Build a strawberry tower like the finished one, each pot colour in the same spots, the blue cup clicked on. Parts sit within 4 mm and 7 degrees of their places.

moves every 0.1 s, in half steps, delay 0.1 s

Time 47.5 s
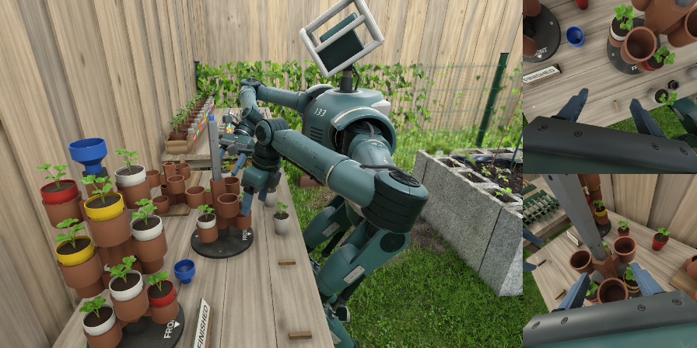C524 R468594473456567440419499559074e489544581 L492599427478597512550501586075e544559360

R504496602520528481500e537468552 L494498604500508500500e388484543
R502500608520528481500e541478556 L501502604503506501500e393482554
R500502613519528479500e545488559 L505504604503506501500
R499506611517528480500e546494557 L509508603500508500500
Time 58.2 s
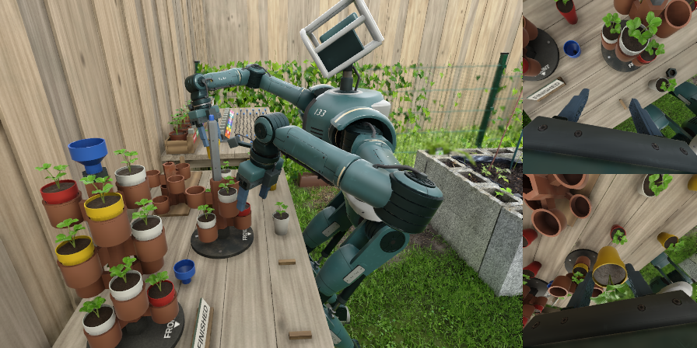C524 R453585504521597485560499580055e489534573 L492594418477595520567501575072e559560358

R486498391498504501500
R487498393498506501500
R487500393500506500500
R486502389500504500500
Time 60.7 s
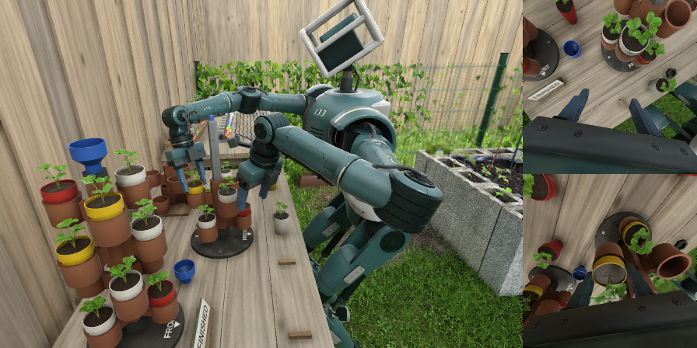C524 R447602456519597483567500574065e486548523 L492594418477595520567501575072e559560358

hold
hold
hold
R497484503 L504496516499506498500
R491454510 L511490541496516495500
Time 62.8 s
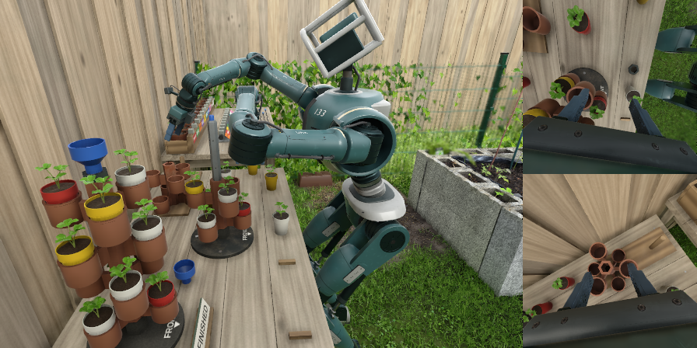C524 R413580524447584512521499598062e494523572 L487595485500600499599499484072e491549411

R477506601506480530500e535524604 L457536573491534504500
R479508600504480531500e538540606 L454540567491532504500
R477508601504480531500e543556606 L455542563491534504500
R477508601502480532500 L457544562492534506500
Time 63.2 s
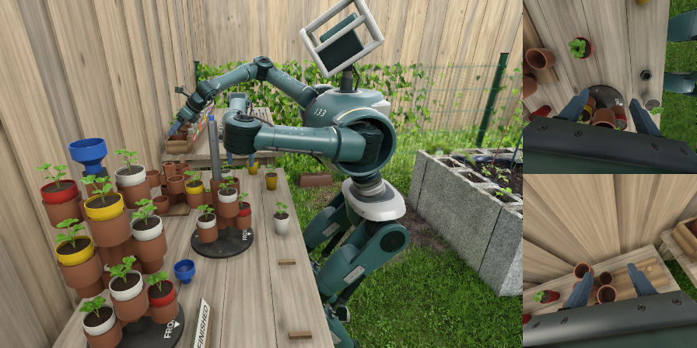C524 R408582549426567504504499600062e502530594 L476604502497600491590499456072e487552430

R478506587501482528500 L457544557492534508500
R480506565501486523500 L458544550492534508500
R485504541500492515500 L460544543492534508500
R493502518500496506500 L463542540492534508500
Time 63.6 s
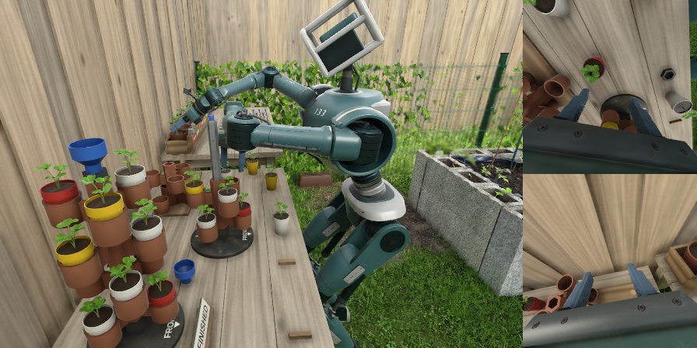C524 R404584561417556497495499600062e509539607 L468613512491599486578499437072e487555445

R500498504 L469536535493534509500
L474534526493534509500
R500500500 L482526519495530509500
L489518511496524506500
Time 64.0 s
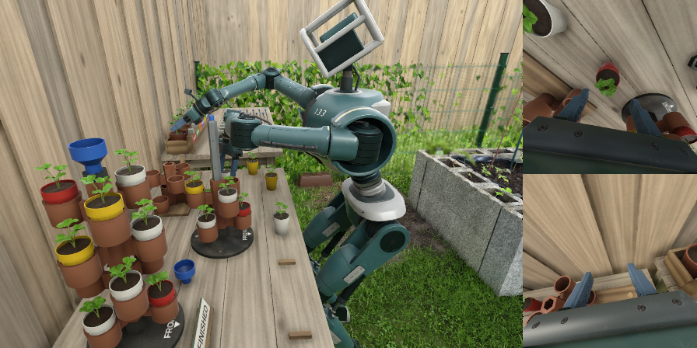C524 R404583561417555496495499600062e510540607 L463620518481597485560499420072e488558453

L493510505498516505500
hold
hold
hold
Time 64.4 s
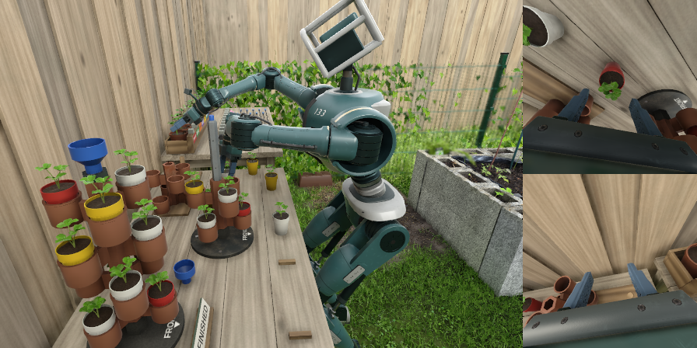C524 R404583561417555496495499600062e510540607 L462621518478596485554499416072e488558453

hold
L500520500
L500544500
L500556500
L500556500
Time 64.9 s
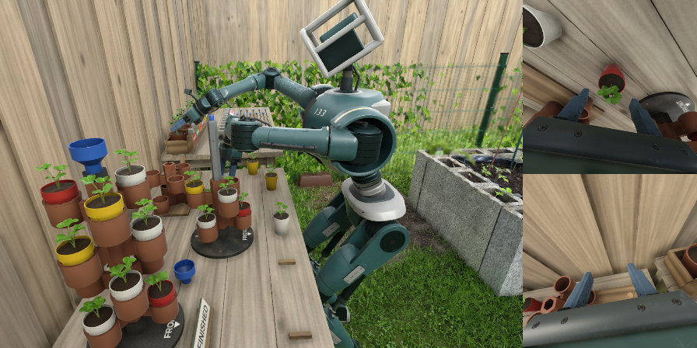C524 R404583561417555496495499600062e510540607 L462628518478596485554499416072e488562454

L502546499
L501534502
L500520500
hold
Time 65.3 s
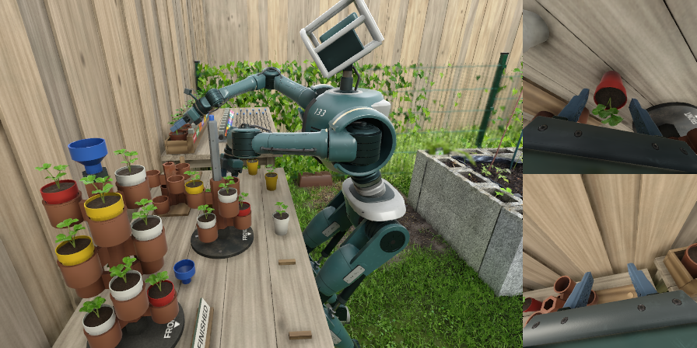C524 R404583561417555496495499600062e510540607 L462636519478596485555499416072e489566455

hold
L500498500500500500481
hold
hold
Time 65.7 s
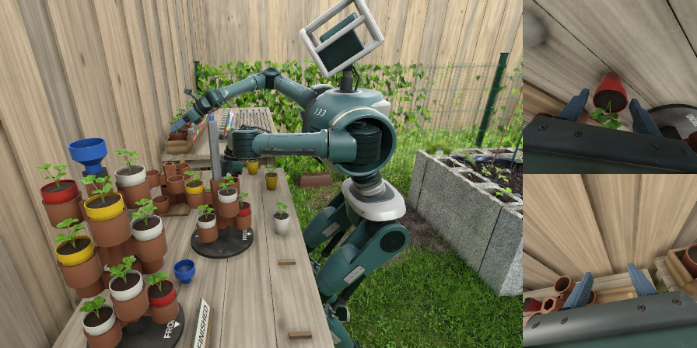C524 R404583561417555496495499600062e510540607 L462637518478596485555499416064e489566454

hold
hold
L500500500500500500497
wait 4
L502476499
L502450495
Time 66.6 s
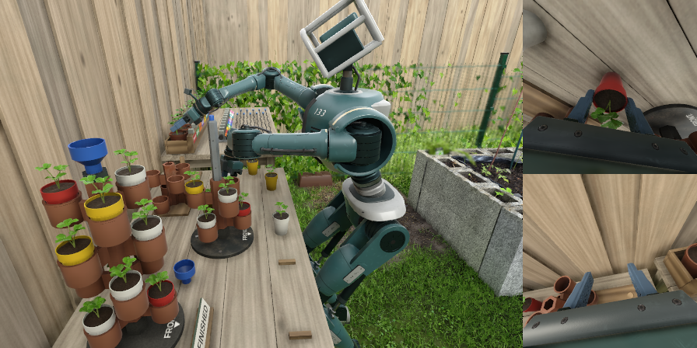C524 R404583561417555496495499600062e510540607 L462635518478596485554499416055e489565454

L503426481
L506412469
L510406461
L513406458
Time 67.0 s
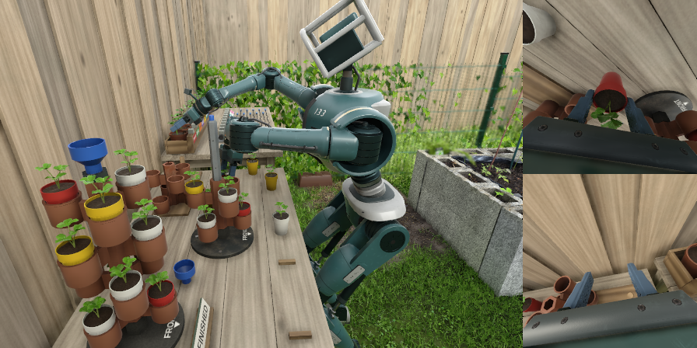C524 R404583561417555496495499600062e510540607 L463620514478596485554500416055e487555447

L512406456
L510406457
L509408455
L509412449
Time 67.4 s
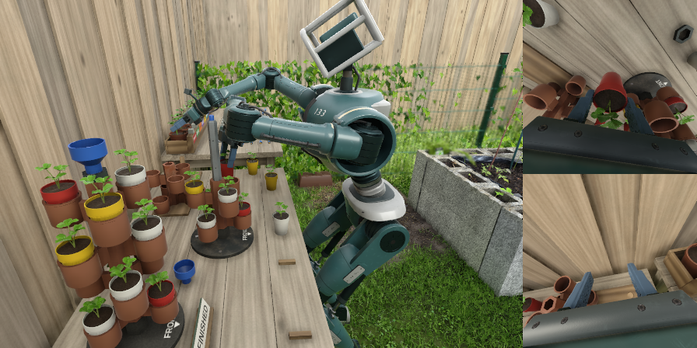C524 R404583561417555496495499600062e510540607 L466599504478596485554500416055e488544436

L511432433
L514456416e517468417
L518480403e525468405
L518494403
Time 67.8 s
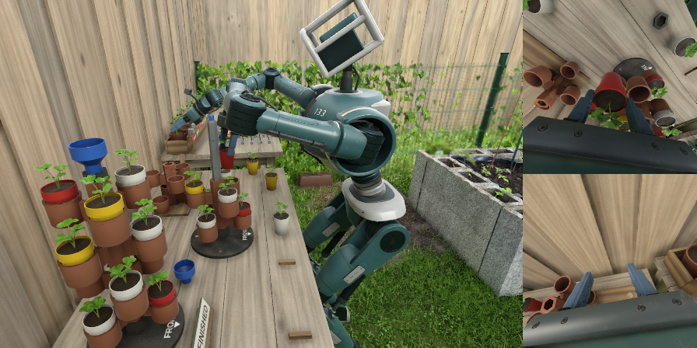C524 R404583561417555496495499600062e510540607 L468586489478596485554500416055e492536419

L516506419499500498500
L513514443
L507512471
L502504490500500500500
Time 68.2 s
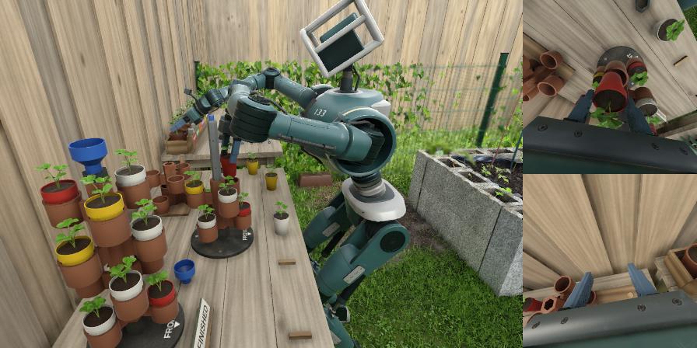C524 R404583561417555496495499600062e510540607 L472588473478597485554499416055e496538406

L500500500
hold
L500502500
L498518501
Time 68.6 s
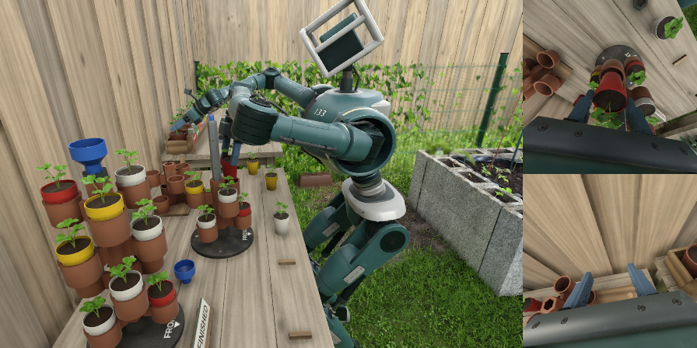C524 R404583561417555496495499600062e510540607 L472588473478597485554500416055e496538406

L498536501
L500546500
L499548498
L499544498
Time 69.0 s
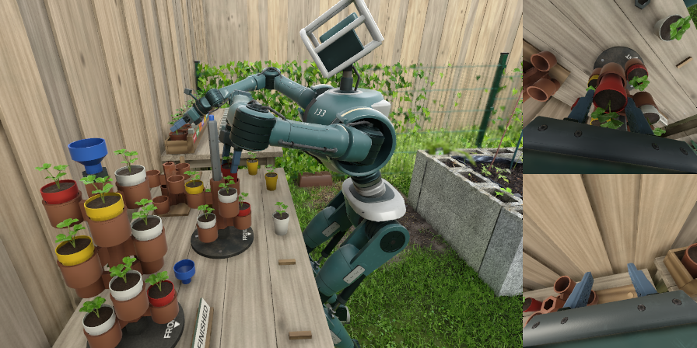C524 R404583561417555496495499600062e510540607 L472597473478597485554500416055e495542406

L500536500
L501520502
hold
hold
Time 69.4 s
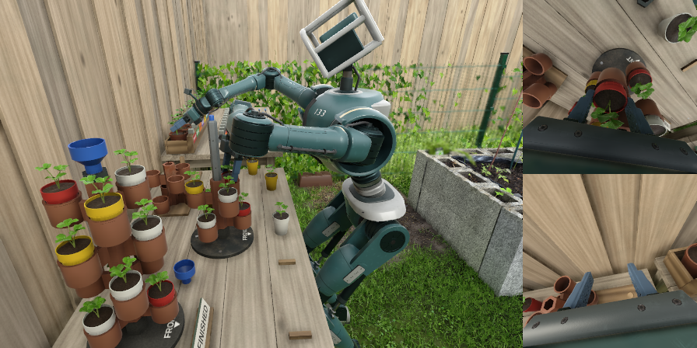C524 R404583561417555496495499600062e510540607 L472602473478596485554500416055e494545406

hold
L500500500499500498517
hold
L500500500500500500500
hold
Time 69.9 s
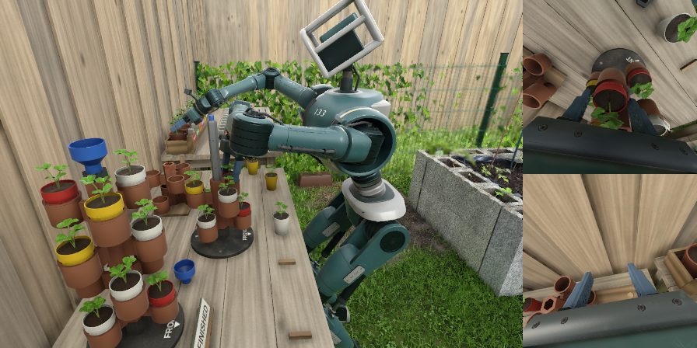C524 R404583561417555496495499600062e510540607 L472602473479597485554499416072e494545406

R505504487 L503484501
R513512464 L509456505
R523520441e482498484 L518446512503494497500
R527526426e475496476 L526462521508482488500
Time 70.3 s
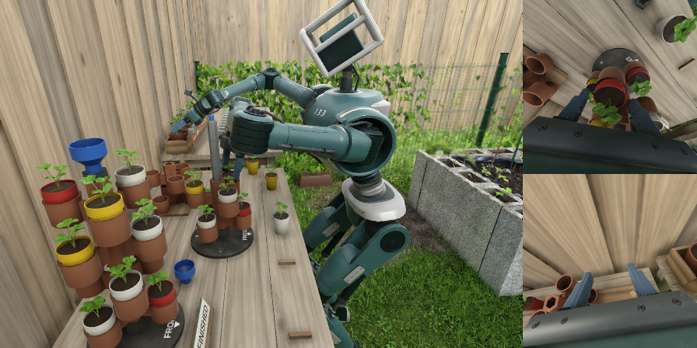C524 R406585556417555496495499600062e507540605 L473596474479597485555499416072e494541407

R529528418499500498500e468498470 L536480533513474484503
R528530417e466498466 L545488546515470483500
R528532417 L558492560515470483500
R525536416 L565496572515472483500e488496544
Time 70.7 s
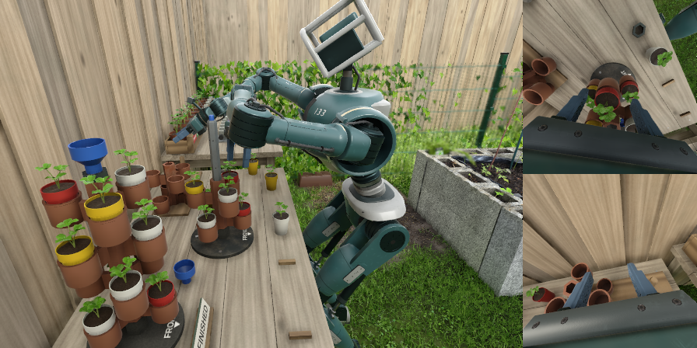C524 R412591539417555496495499600062e500540597 L482591482492599492570499429075e493541412

R522538419 L566498579517472484500
R519542421 L566502585518472486500
R512538432e463514448 L563510588519472488500
R504534448498500501500e471514456 L558516591521472487500
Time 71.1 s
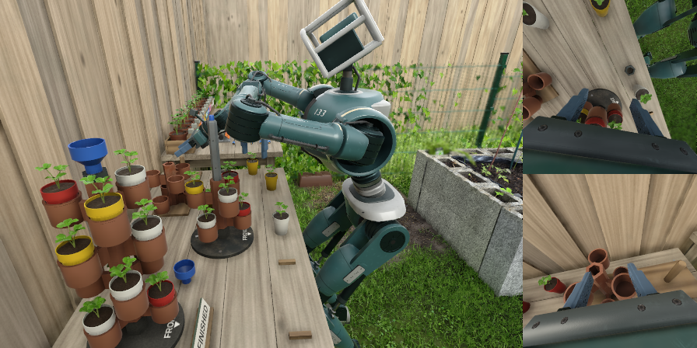C524 R417600521417555496495499600062e491543586 L496592499503600504583499445075e490541424

R499522468499500503500e481512471 L549524590521472489500
R499510487 L540530589520472491500
R499502498 L531538589520470491500
L525546589521470493500
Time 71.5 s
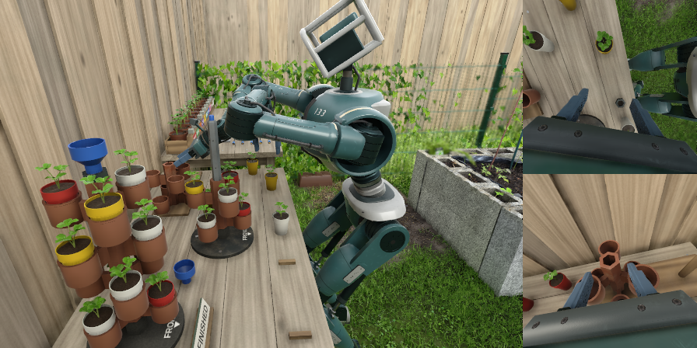C524 R417603515416554496495499600062e489545582 L506597519508598520593500464075e488545435

L515554587522470495500
L508560586522470495500
L501566580521470498500
L495568571521470498500
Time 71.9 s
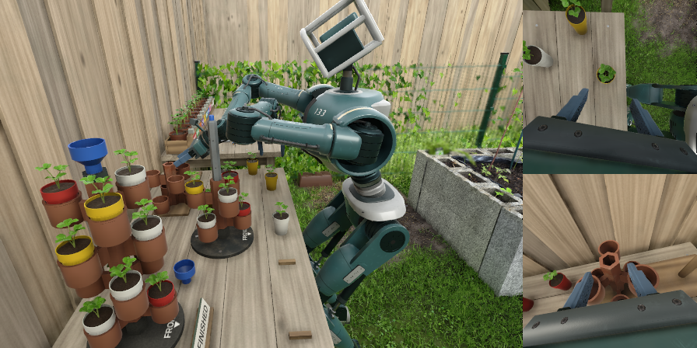C524 R417603515416554496495499600062e489545582 L509609538506593536599499486075e487553446

L494558552520474500500
L495544530518480501500
L497526512513486501500
L497510503
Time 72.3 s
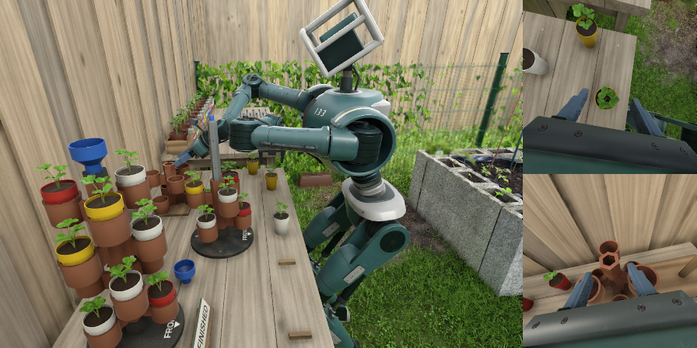C524 R417603515416554496495499600062e489545582 L508620548499588548600500503075e487560450

hold
hold
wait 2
L497500499
hold
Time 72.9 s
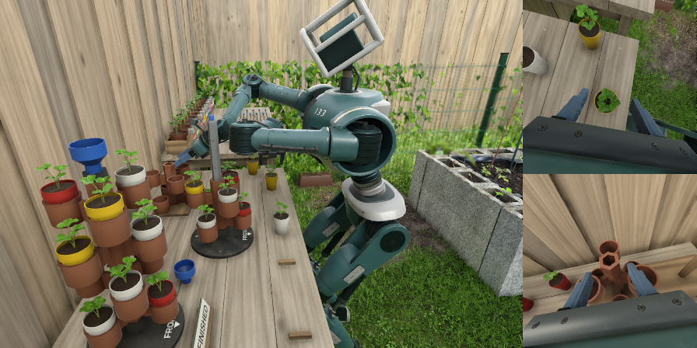C524 R417603515416554496495499600062e489545582 L508621548498587550600500504075e487560449

hold
hold
R474516500500502500500 L500522500
R447534498 L501546502500498500500
R440540497 L501558502
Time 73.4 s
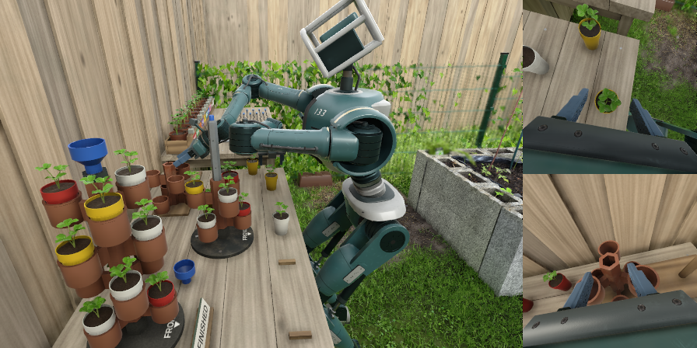C524 R413606515416554497496499600062e487548580 L508624548498587550600500505075e488563450

R454530498e487516475 L500556500
R473516498e494504485 L500546500
Re498502494 L500534500
L502518499
